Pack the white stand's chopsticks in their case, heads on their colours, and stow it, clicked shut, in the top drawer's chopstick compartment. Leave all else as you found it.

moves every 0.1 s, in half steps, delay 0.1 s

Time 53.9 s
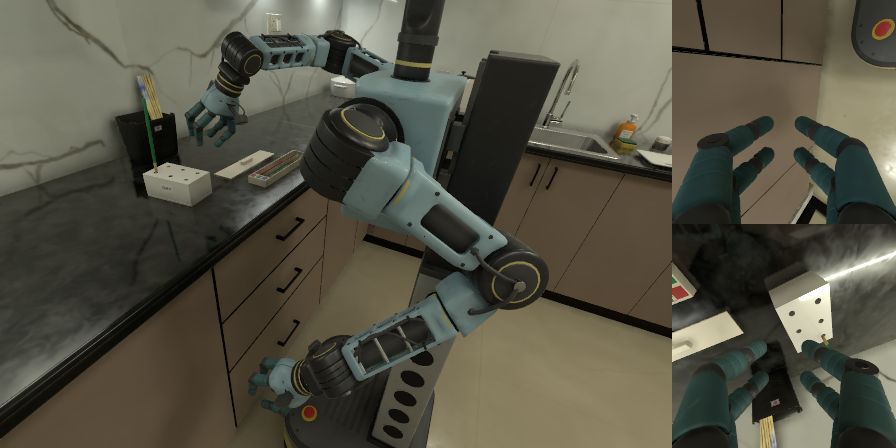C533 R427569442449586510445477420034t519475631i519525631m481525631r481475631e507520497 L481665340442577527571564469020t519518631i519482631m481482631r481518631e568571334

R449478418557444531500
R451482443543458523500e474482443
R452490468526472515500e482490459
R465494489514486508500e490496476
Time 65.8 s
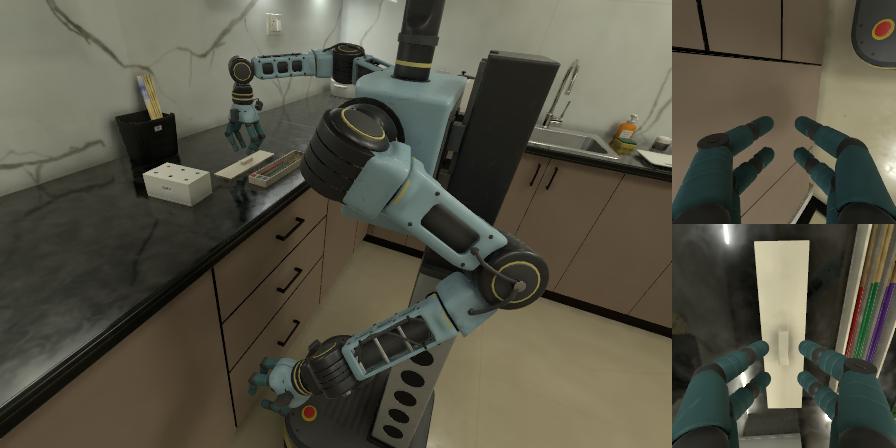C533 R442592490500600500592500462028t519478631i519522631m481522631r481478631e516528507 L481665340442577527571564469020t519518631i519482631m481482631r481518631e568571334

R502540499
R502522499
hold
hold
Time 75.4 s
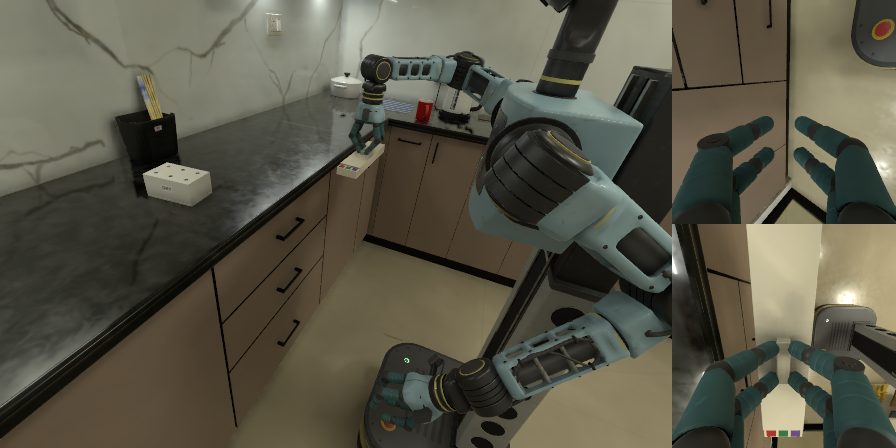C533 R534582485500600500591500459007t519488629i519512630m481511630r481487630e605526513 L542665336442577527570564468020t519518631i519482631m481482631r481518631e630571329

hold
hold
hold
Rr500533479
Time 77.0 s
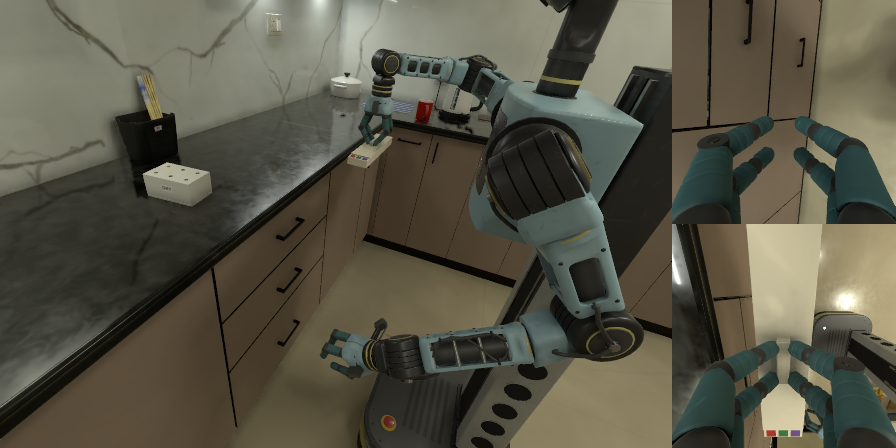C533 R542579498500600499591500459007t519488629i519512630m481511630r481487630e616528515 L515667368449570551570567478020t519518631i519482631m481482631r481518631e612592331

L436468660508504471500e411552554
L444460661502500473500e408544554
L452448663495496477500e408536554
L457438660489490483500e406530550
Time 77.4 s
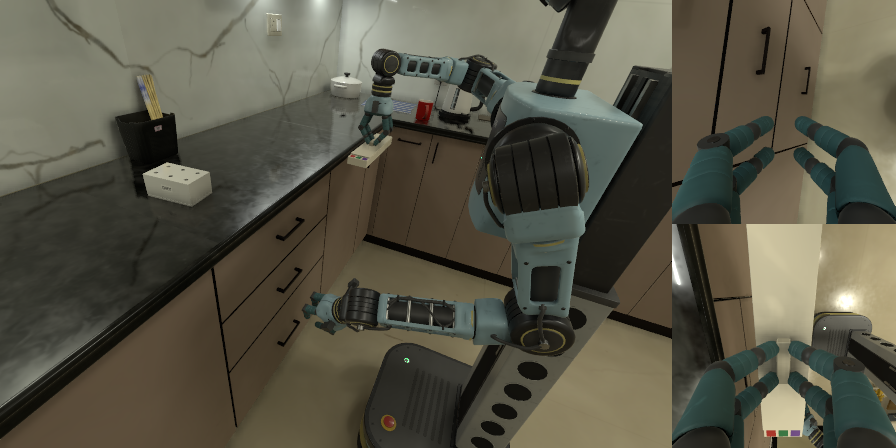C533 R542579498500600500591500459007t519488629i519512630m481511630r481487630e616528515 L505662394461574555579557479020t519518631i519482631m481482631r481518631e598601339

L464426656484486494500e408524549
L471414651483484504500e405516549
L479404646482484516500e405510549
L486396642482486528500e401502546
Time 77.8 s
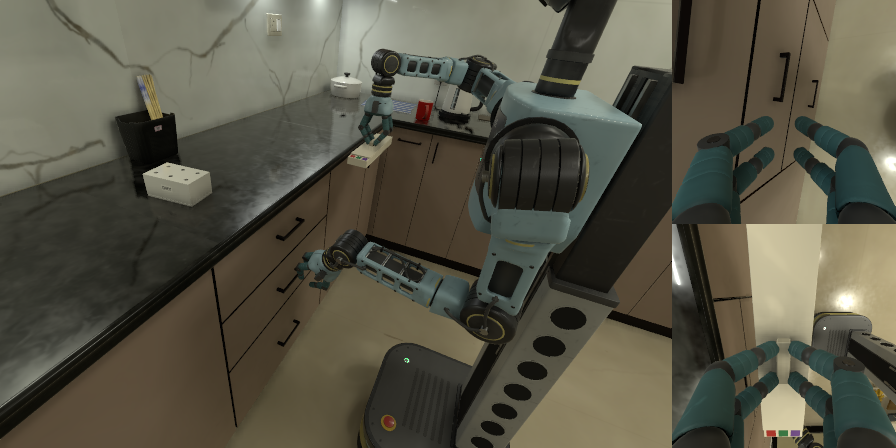C533 R542579498500600500591500459007t519488629i519512630m481511630r481487630e616528515 L499651419461580545583552480020t519518631i519482631m481482631r481518631e583605347

L492396629483490540500e411496550
L496402616482496547500e414490548
L499418591483500548500e426488540
L500438567486502542500e436488529
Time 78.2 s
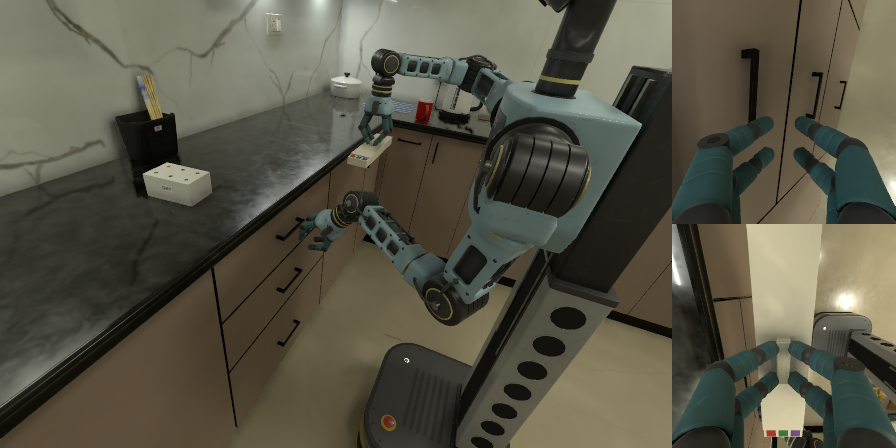C533 R542579498500600500591500459007t519488629i519512630m481511630r481487630e616528515 L497635440443575534572566477020t519518631i519482631m481482631r481518631e569605355

L499462539492502529500e459490517
L499480517e477494508
R502496496501498502500
hold
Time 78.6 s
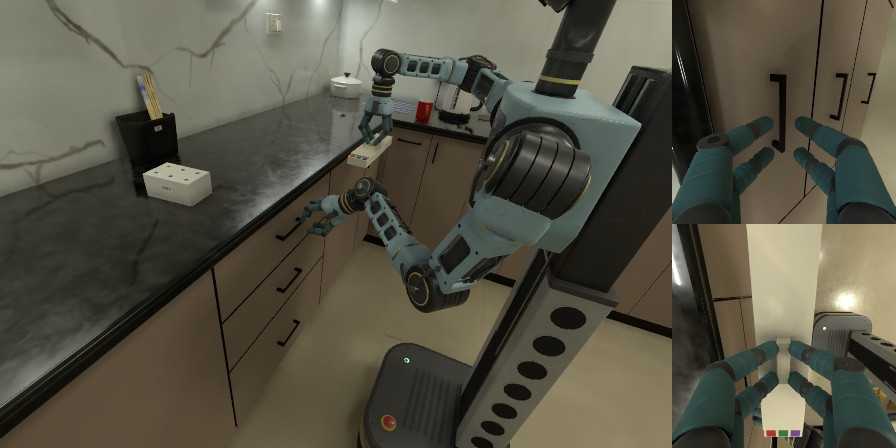C533 R541579498500600500591500459007t519488629i519512630m481511630r481487630e616528515 L496629447432566531560575473020t519518631i519482631m481482631r481518631e561603359

hold
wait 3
L501498494
hold
hold
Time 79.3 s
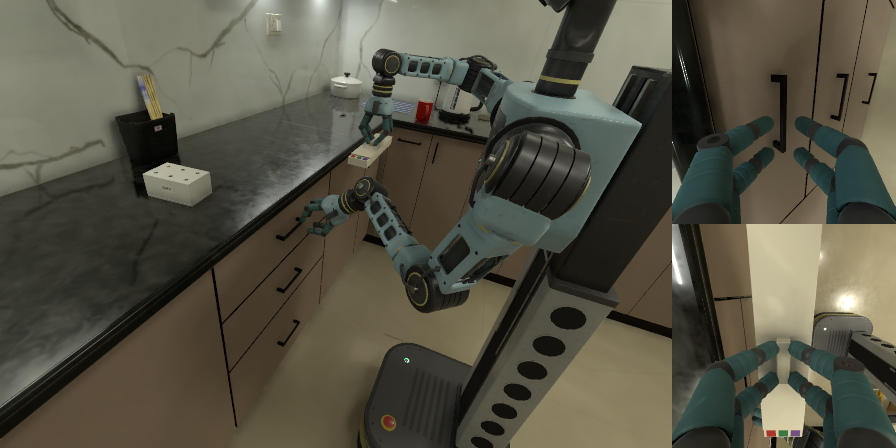C533 R542579498500600500592500460007t519488629i519512630m481511630r481487630e616528515 L496629447432566531560575473020t519518631i519482631m481482631r481518631e560603359

hold
hold
L486512504
L473526513498500501500e468490513
L454542520e448484519
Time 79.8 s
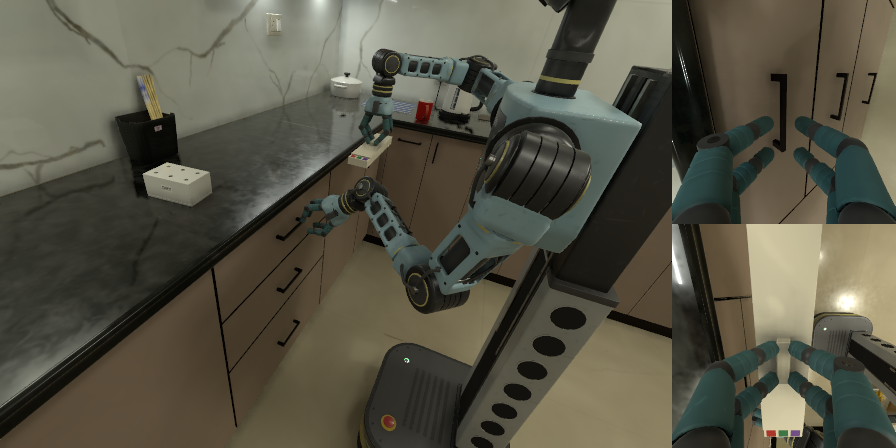C533 R542579498500600500592500460007t519488629i519512630m481511630r481487630e616528515 L496629447432566531560575473020t519518631i519482631m481482631r481518631e560603358

L444552524e444480524
L446550523e447478524
L457542518e451478519
L473526510e463484512
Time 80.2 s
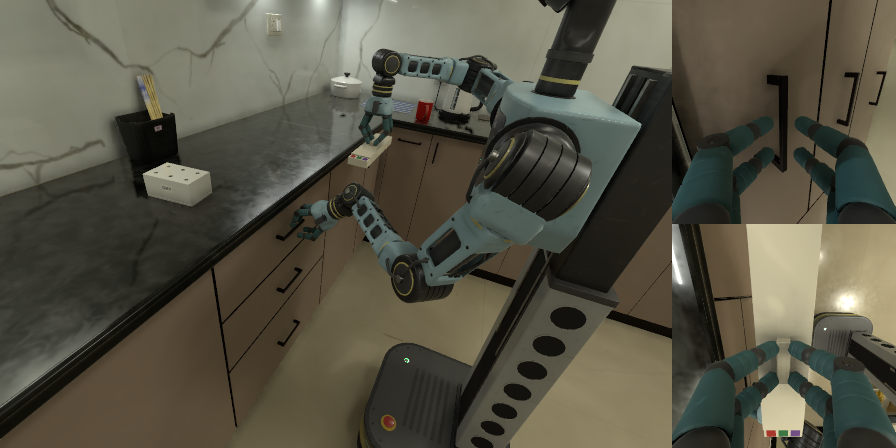C533 R542579498500600500592500460007t519488629i519512630m481511630r481487630e616528515 L488637451431566530560575473020t519518631i519482631m481482631r481518631e552601362

L485512502
hold
hold
hold
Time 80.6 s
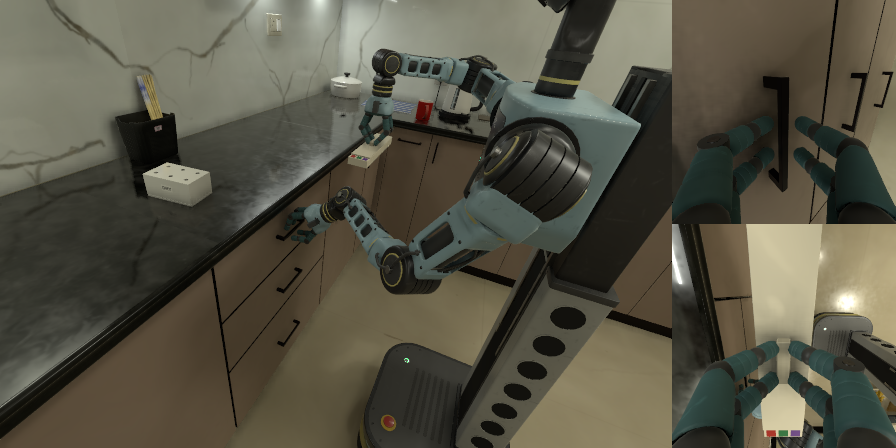C533 R542579498500600500592500460007t519488629i519512630m481511630r481487630e616528515 L484640452431566530560575473020t519518631i519482631m481482631r481518631e548599363

Lt500494500i500505500m500505500r500495500
hold
Lt500494500r500495500
Lt500494500i500505500m500505500r500495500
Lt500494500i500505500m500505500r500495500
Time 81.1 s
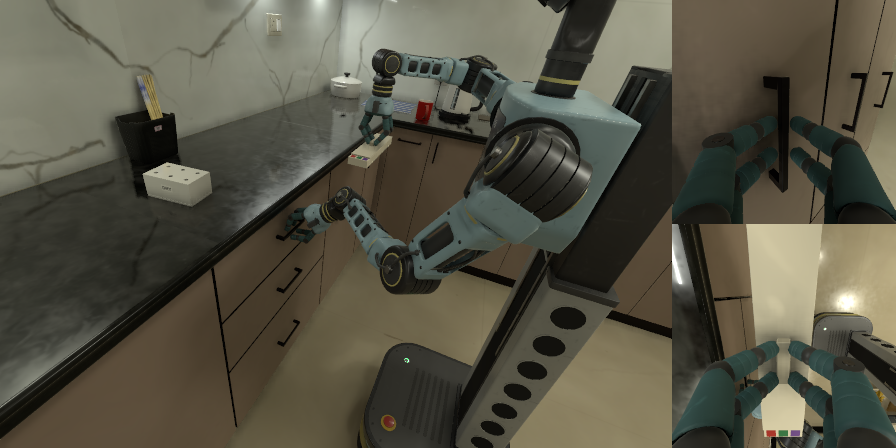C533 R542579498500600500592500460007t519488629i519512630m481511630r481487630e616528515 L484640452431566531560575473011t519513631i519486631m481486631r481514631e548599363

Lt500494500i500505500m500505500r500495500
Lt500500499i500501500m500502500r500494500
Lt500498499i500501500r500499500
Lt500489494i500515493m500515493r500486493
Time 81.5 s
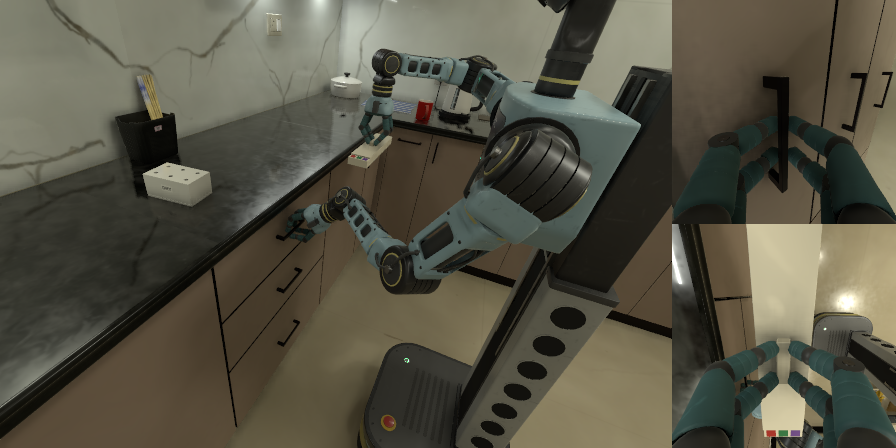C533 R542579498500600500592500460007t519488629i519512630m481511630r481487630e616528515 L484640452431566530560575472004t519509632i519489632m481489632r481509632e548599363

Lt500479489i500528484m500527484r500474484
L505496497t500474484i500535475m500535475r500466475
L516494492t500477486i500532477m500532477r500469477
L534486486503500501500i500526481m500526481r500472479
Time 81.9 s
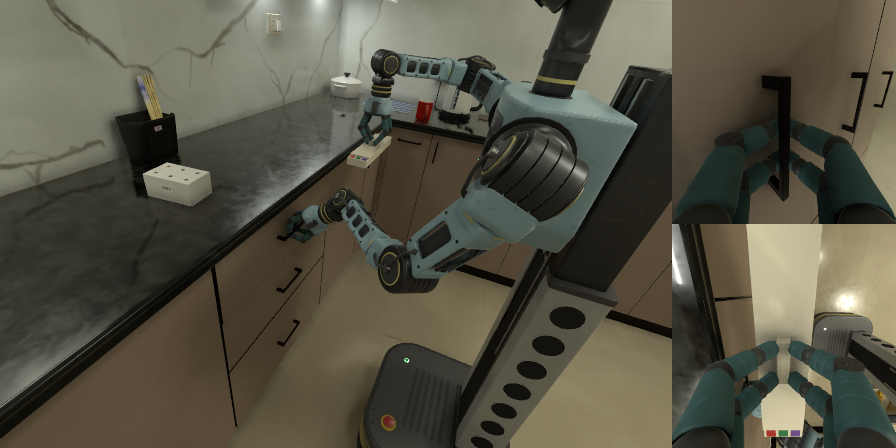C533 R541579498500600500592500460007t519488629i519512630m481511630r481487630e616528515 L483641452432566530560575472000t519503629i519498628m481498628r481504629e547599363

L553486478
L572486468
L590486462
L602488456
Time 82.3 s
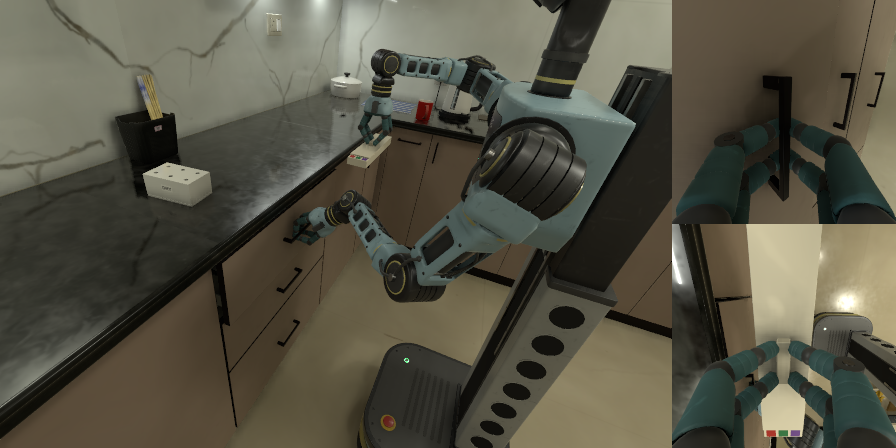C533 R541579498500600500592500460007t519488629i519512630m481511630r481487630e617528515 L489641450432566530561575473000t519503629i519498628m481498628r481504629e550601360

L611488451t500479487
L619488448
L622488446r500470477e558516439
L625488444t500478486e557512437
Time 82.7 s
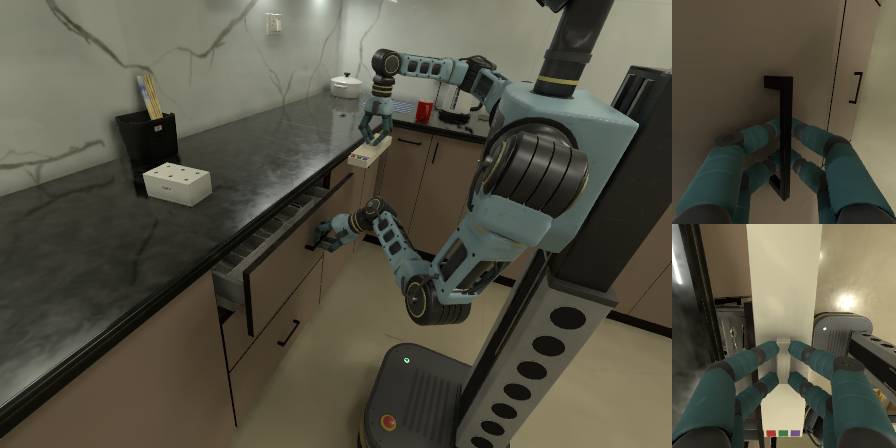C533 R541579498500600500592500460007t519488629i519512630m481511630r481487630e617528515 L506641442432566531560575473000t519504630i519498628m481498628r481505630e559605351

L625490444i500527480e557508440
R502496496 L622490446e557504445
L613490450e552502451
L600490455
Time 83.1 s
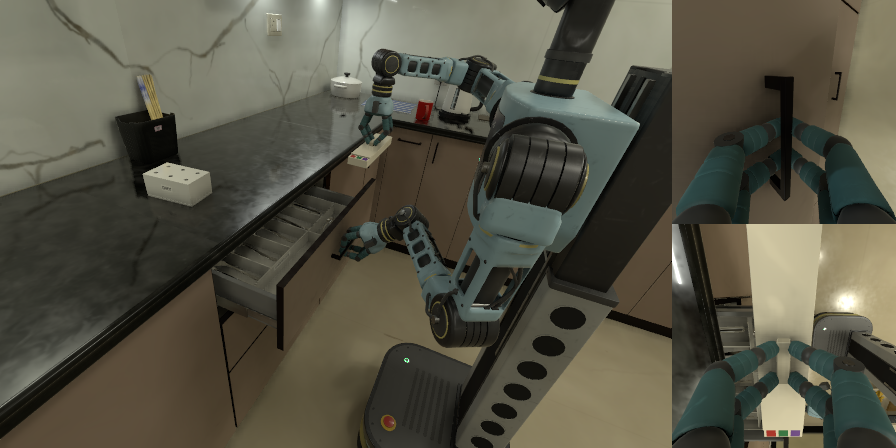C533 R542579498500600500592500460007t519488629i519512630m481511630r481487630e616528515 L525641434431566531560575473000t519505630i519498628m481498628r481506630e568607341

L581492463
L560492471
L539492483r500467476
hold
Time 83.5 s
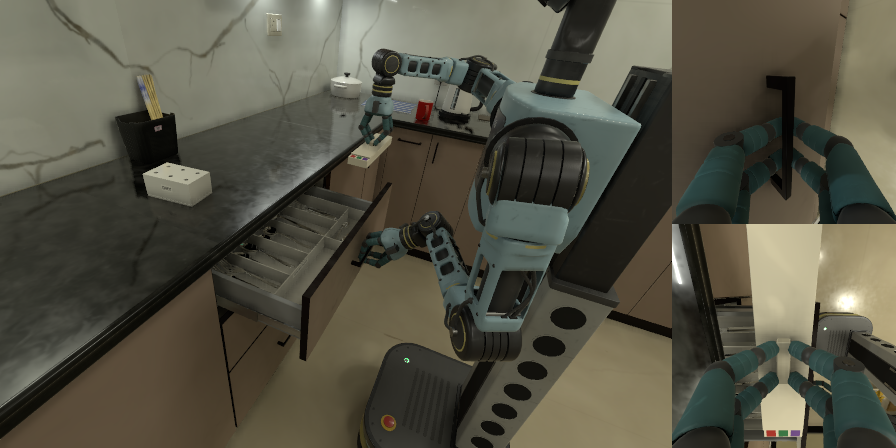C533 R542579498500600500592500460007t519488629i519512630m481511630r481487630e616528515 L536641429431566531560575473000t519507631i519498628m481498628r481507631e575606335

hold
L505494497
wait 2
R494500475
R483504451
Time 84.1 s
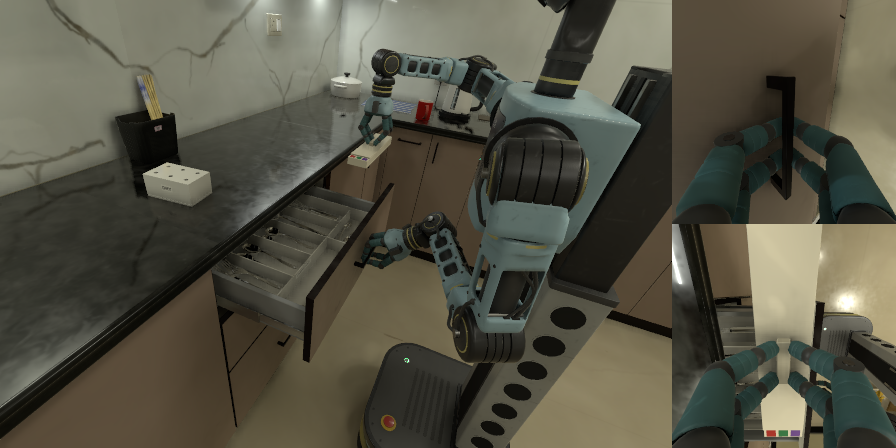C533 R541579498500600500592500460007t519488629i519512630m481511630r481487630e616528515 L538640428431566531560575473000t519507631i519498628m481498628r481507631e576606334

R465512415
R452518388e417482484
R442524364e393480473
R437526348e378480461
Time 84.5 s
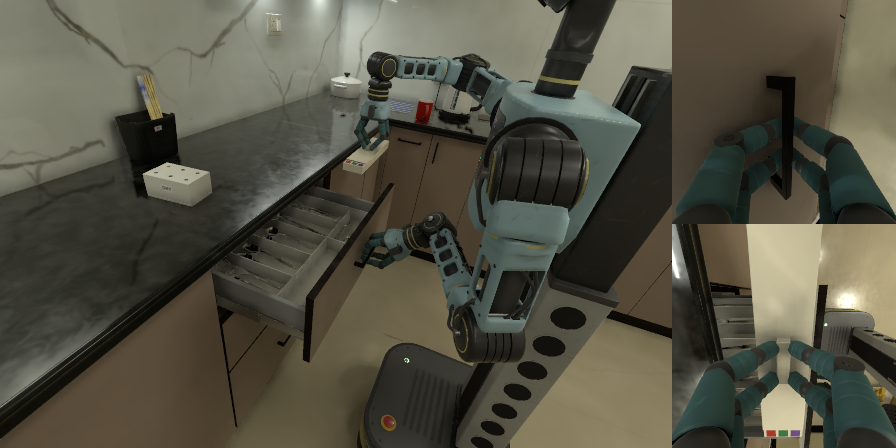C533 R537581488500600500592500460007t519488629i519512630m481511630r481487630e609527514 L538640428431566531560575473000t519507631i519498628m481498628r481507631e576606334

R434526340e371486450
R432528337i500467478e367492436
R432528337e367498421
R431528335e370504407
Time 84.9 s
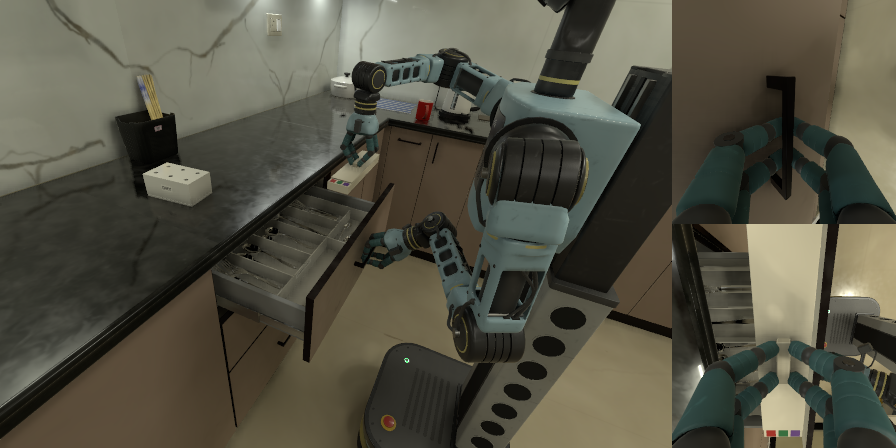C533 R526586464500600501592500460007t519488629i519512630m481511630r481487630e589524507 L538640428431566531560575473000t519507631i519498628m481498628r481507631e576606334

R432528334498502501500e376512394
R432530334e386518385
R435538338e396526374
R439554349497500502500e413534375
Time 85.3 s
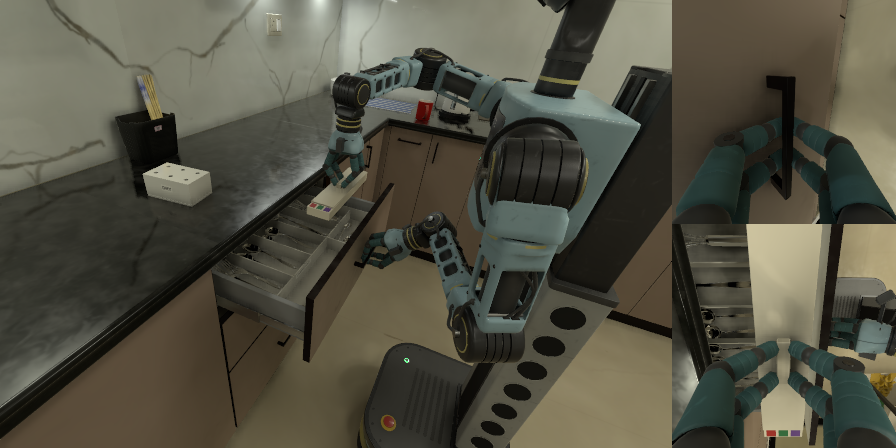C533 R515591439501600501591499460007t519488629i519511630m481511630r481487630e568525491 L538640428431566531560575473000t519507631i519498628m481498628r481507631e576606334

R455590384e434554397
R473626427e459566429
R487654465
R497666488
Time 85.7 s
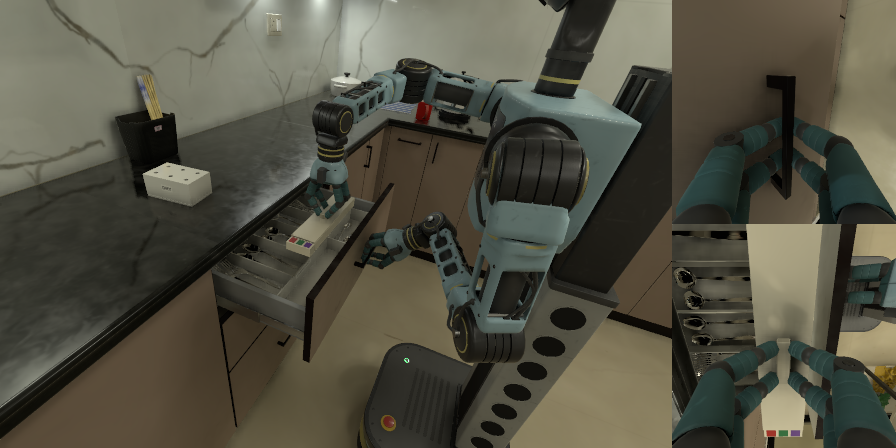C533 R506603419502600500591499460007t519488629i519511630m481511630r481487630e556532474 L538640428431566531560575473000t519507631i519498628m481498628r481507631e576606334

R501662497
R502650499e495584465
R503628501
R503604501
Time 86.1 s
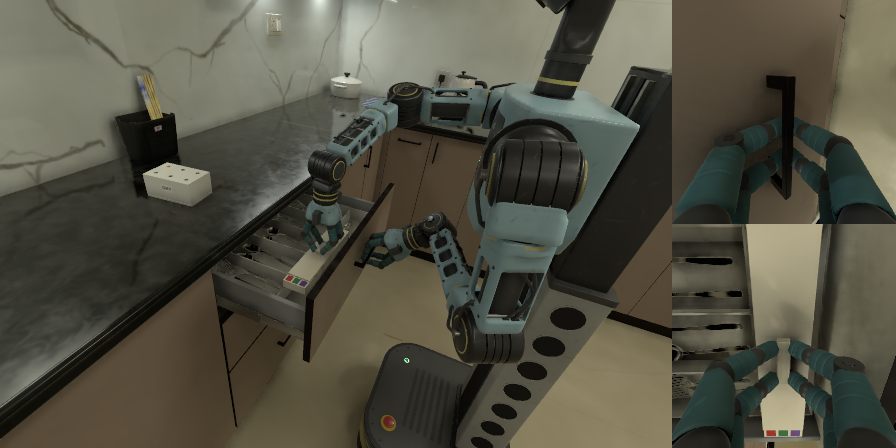C533 R505630417501600499591499459007t519488629i519511630m481511630r481487630e554546468 L538640428431566531560575473000t519507631i519498628m481498628r481507631e576607334

R503576501
R503552501
R503528501
R503512501
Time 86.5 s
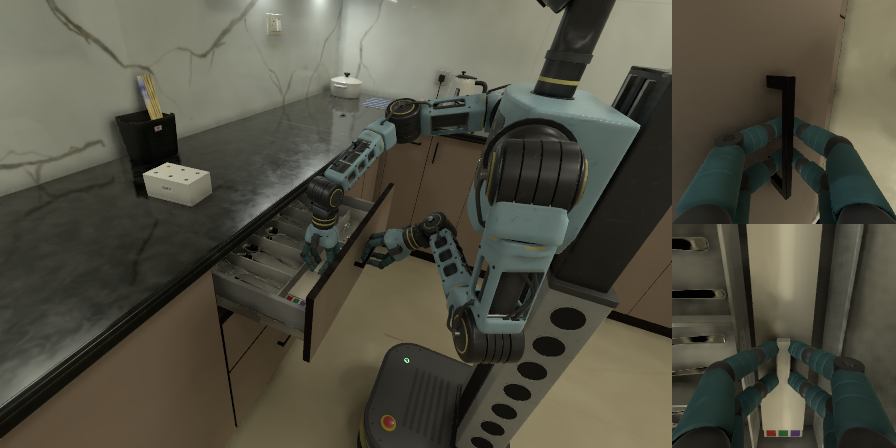C533 R505643417501600499591499460007t519488629i519511630m481511630r481487630e555555464 L538640428431566531560575473000t519507631i519498628m481498628r481507631e576607334

hold
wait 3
R503500501t500516493i500474485m500473484r500526486
Rt500506498i500491496m500490496r500509496
Rt500499500i500501500m500501500r500499500
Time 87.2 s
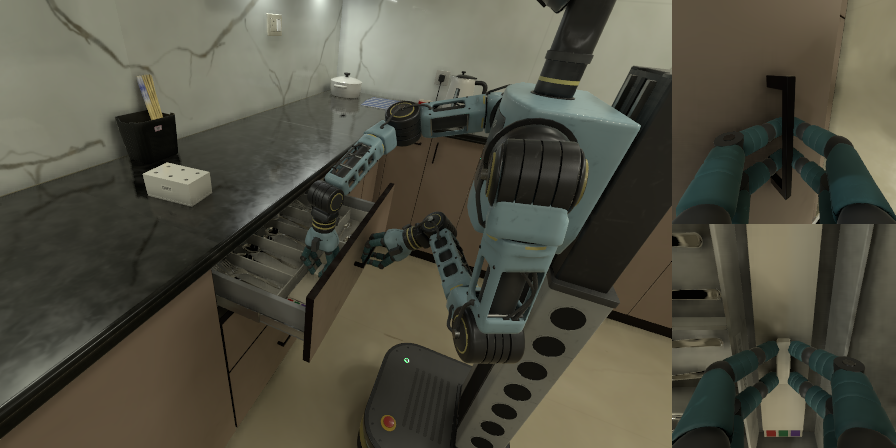C533 R505646417500600499591500460008t519488630i519512630m481511630r481487630e555556464 L538640428431566531560575473000t519507631i519498628m481498628r481507631e576607334

R502500499t500497500i500503500m500503500r500497500
Rt500497500i500503500m500503500r500497500
hold
hold
Rt500499500i500502500m500504500r500498500
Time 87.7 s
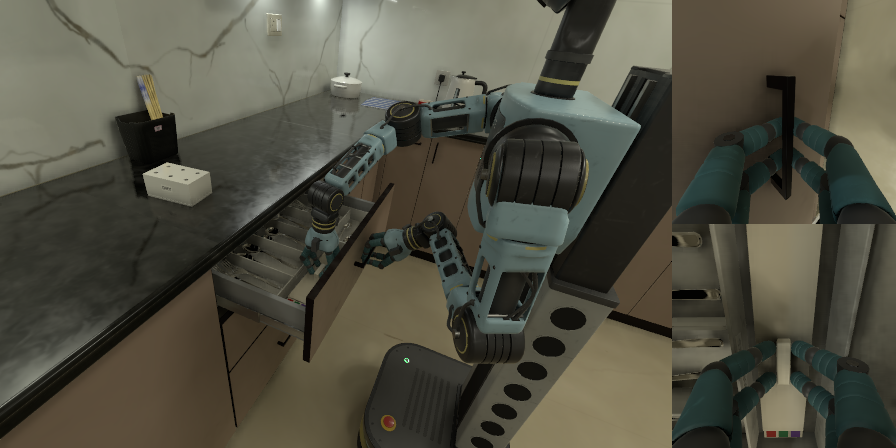C533 R505647417500600499591499460015t519484630i519515630m481515631r481483630e555556464 L538640428431566531560575473000t519507631i519498628m481498628r481507631e576607334

R502494499t500498501i500503501r500498500
R503476501t500497501i500503501m500504500
R503450501r500498501
R502414499i500502501e495448522
R502384499e497428528
